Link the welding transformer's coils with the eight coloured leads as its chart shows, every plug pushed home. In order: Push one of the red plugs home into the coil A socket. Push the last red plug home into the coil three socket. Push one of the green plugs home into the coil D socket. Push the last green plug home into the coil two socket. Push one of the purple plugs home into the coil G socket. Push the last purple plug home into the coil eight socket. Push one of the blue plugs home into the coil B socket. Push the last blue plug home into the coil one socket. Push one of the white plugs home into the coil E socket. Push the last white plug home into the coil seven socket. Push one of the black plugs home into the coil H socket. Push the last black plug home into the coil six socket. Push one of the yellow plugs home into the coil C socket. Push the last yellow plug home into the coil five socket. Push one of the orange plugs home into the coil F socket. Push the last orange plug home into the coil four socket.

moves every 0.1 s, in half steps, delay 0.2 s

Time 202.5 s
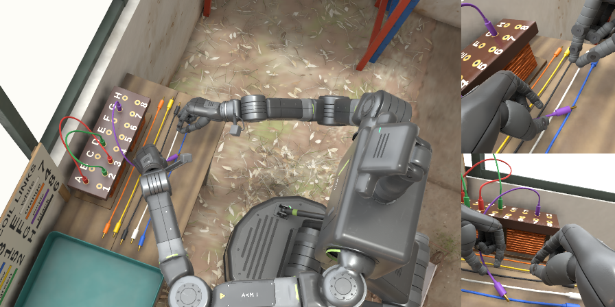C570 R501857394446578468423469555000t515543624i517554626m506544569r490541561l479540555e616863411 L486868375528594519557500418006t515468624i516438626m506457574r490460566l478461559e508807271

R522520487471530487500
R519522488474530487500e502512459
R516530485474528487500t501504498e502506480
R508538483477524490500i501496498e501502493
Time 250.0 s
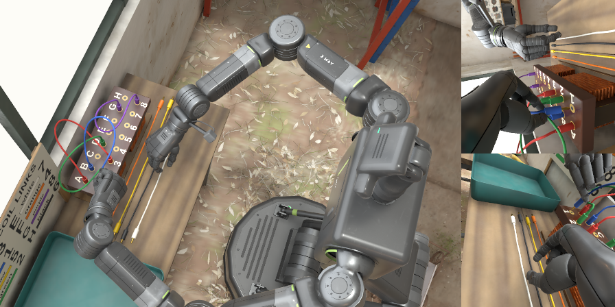C570 R488857366502597475421486441008t515531625i516563625m506544574r490540566l479539559e568799439 L448835349448561560424500435000t514461625i516444626m507456566r490459559l478459554e511812258

L506496503
R504498501
hold
hold
hold
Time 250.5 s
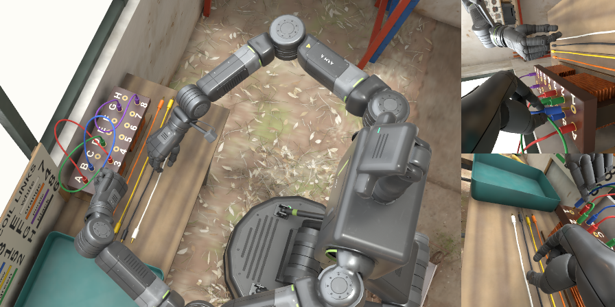C570 R489857367502597475421486441008t515531625i516563625m506544574r490540566l479539559e568799439 L448834349448561560424500435000t514461625i516444626m507456566r490459559l478459554e511812257

L494498497508500491500
L487498494515500484500
L487498494517500481500
L490498496513500485500
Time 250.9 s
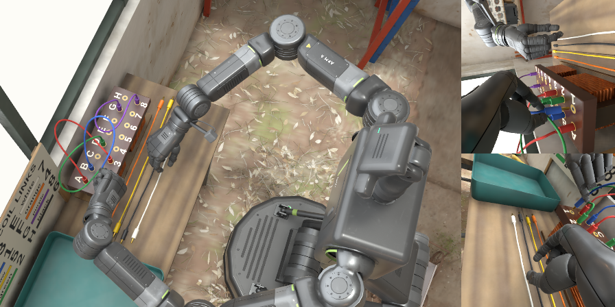C570 R489857367502597475421486441008t515531625i516563625m506544574r490540566l479539559e568799439 L447835349452561563425507435000t514461625i516444626m507456566r490459559l478459554e511813259

L496498499508500491500
hold
hold
L501502499499502501500
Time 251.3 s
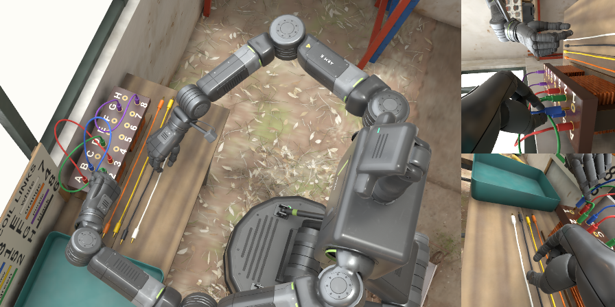C570 R489857367502597475421486441008t515531625i516563625m506544574r490540566l479539559e568799439 L445835348456560567425517436000t514461625i516444626m507456566r490459559l478459554e511814262

L501506499
L500508500500502500500
L501506501
L503506500
L503506500
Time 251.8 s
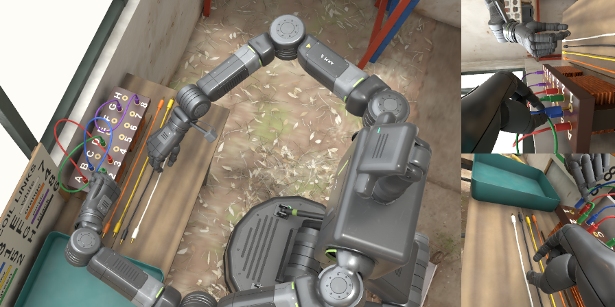C570 R489857367502597475421486441008t515531625i516563625m506544574r490540566l479539559e568799439 L445836348457560567425517437000t514461625i516444626m507456566r490459559l478459554e511814263

hold
hold
hold
L506502500493500507500t502488496i502512496r500500499l501500499
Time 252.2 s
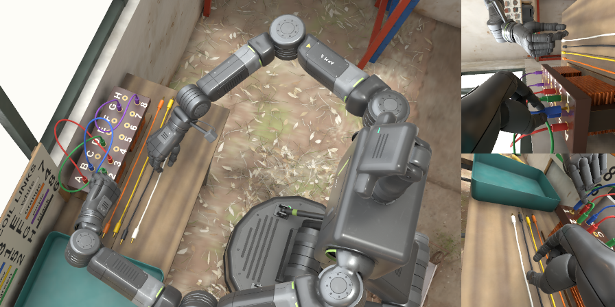C570 R489857367502597475421486441008t515531625i516563625m506544574r490540566l479539559e568799439 L445837348457560567424517437000t514461625i516444626m507456566r490459559l478459554e511815263

L507504498487500515500t502485495i502515495m500500498r500499498e500490482
L507508498483498519500t503483495i503517494l500499498
L505512497484498518500t503481493i503519492m500500497r500499498
L503518497t504479492i504522491
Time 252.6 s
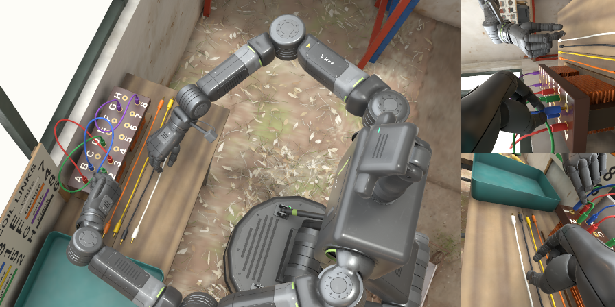C570 R489857367502597475421486441008t515531625i516563625m506544574r490540566l479539559e568799439 L446838348453561564424509436000t513460625i516444626m507456565r490458558l479459553e511813260

L500520494t503478491i504524490l500500499
L498522493497498500500t504477490i505525489r500499499
L498524493
L498524496m500499499
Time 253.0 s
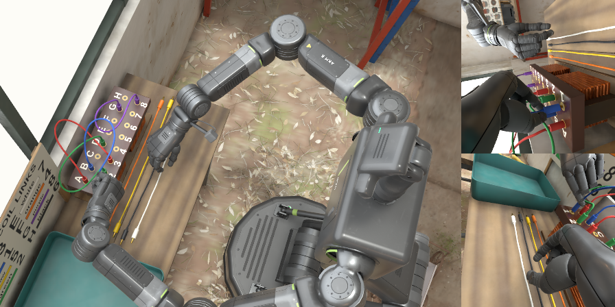C570 R489857367501597475421486441008t515531625i516563625m506544574r490540566l479539559e568799439 L446839348449560561424501435000t514459625i516444626m507455563r490457557l478458551e511813259

L500524497
L499518499
hold
L500516497
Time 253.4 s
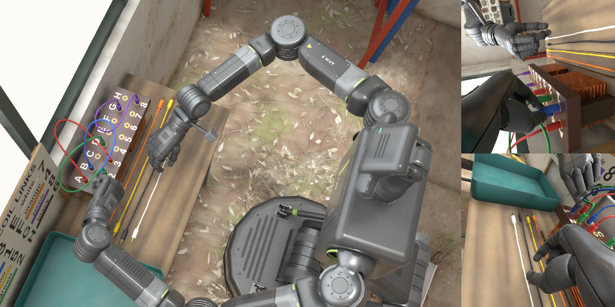C570 R489857367502597475421486441008t515531625i516563625m506544574r490540566l479539559e568799439 L446840348448560561424501435000t514459624i516444626m507455563r490457556l478458551e511814259

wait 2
R508498515503510500500t500501500i500499500 L500504497t503480492i504522491m500501501r500501500
R514498532504520498500 L501496499t502492496i502511495m500500502r500501502l501501503
R520498550508530497500e527460530 L501494499t501505499i500499498m500503507r500501505l501503505
R524498557508534497500e530460530 L504492496t501502500i500501499m500501510r500502506l500502504
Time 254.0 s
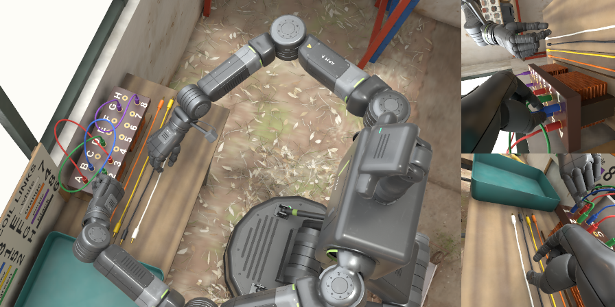C570 R490857368501597476418487444007t515531625i516562625m506544574r490540566l479539559e570797441 L446840348449561560424501435000t514459624i516443626m507455563r490457556l478458551e511814259

R527498559510538495500 L515480484t500507501i499495500r500501504
R530500559510540495500 L529464467t500506501l500500502
R529500561510540495500 L546450452501496499500t500506500i499495500m499500502r500500502
R528500562510538495500 L554448443501490493500i500498500e525484415
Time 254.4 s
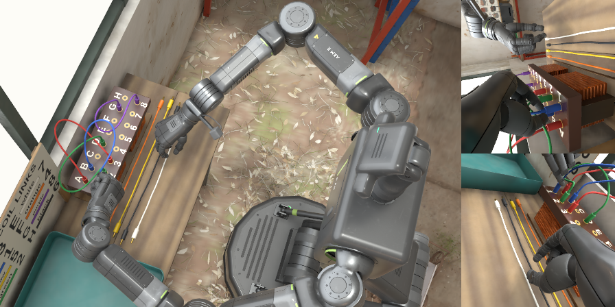C570 R494857381498598483406493467006t515532625i516562625m506544574r490540566l479539559e576791447 L448837345448561559425500434004t515466625i516440626m507456573r490459562l478461556e512813254

R528502562510538495500 L547464456502480489500t500501500r500500502l501500502e526486424
R526504561510538495500 L533488476503470481500r500500502e522492445
R526506561510540495500 L522506490505466480500e518498462
R525504562510540495500 L515508495505464480500r500501501l500500501
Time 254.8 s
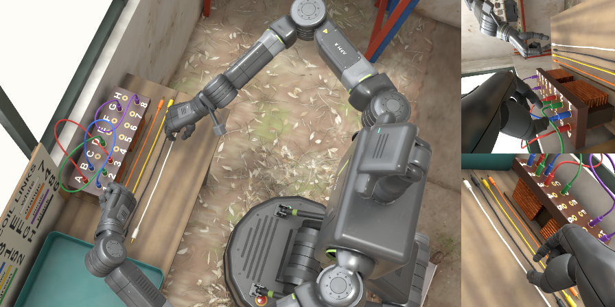C570 R499858392497599489401496489006t515532625i516562625m506544574r490540566l479539559e583792451 L456830337446564555431504427007t515469625i516438625m506456574r490459564l479461558e517811240

R528506562510538495500 L517508496505464480500
R528508562510538495500 L518508495505462480500
R519516560508536497500 L517508493505464480500
R510526555508532497500 L517508493505464480500
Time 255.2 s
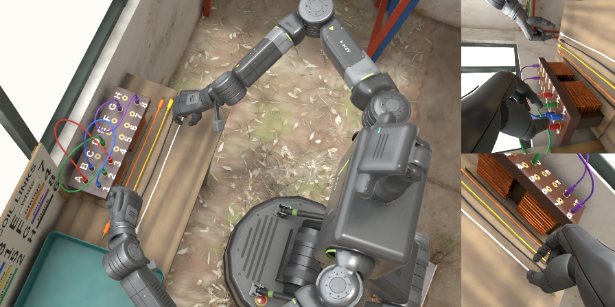C570 R504859405498600495401499515006t515532625i516562625m506544574r490540566l479539559e588792454 L459833335443570543453515413007t515469625i516438625m506456574r490460566l479461559e520809234

R494538540507520498500 L515510495503462479500
R483542522504508498500e484516491 L515512495505462480500
R486530506e484508491 L515512495505462480500
L517512493505464480500
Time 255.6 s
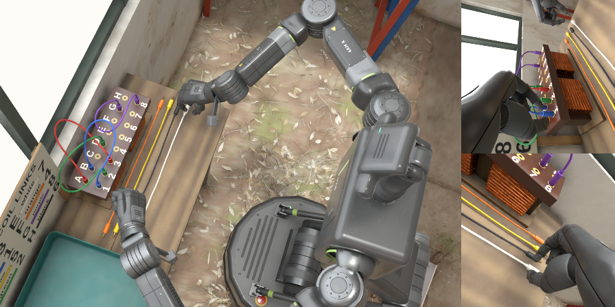C570 R504865414500600500406500533006t515532625i516562625m506544574r490540566l479539559e588795453 L462835334444577530478522405007t515469625i516438625m506456574r490460566l479461559e521807230

L517512493506464478500
L517516493504462477500
L514516494503462479500
L514518494503462479500
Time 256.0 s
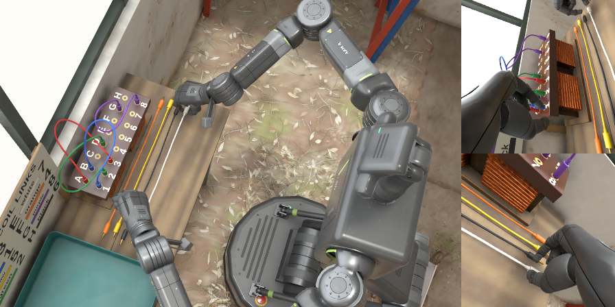C570 R503868415500600501406500533006t515532625i516562625m506544574r490540566l479539559e587796453 L464838332449584520505526404007t515469625i516438625m506456574r490460566l479461559e523808229

L512518495505462480500
L515520495505462480500
L514520494503464481500
L514522494503464481500
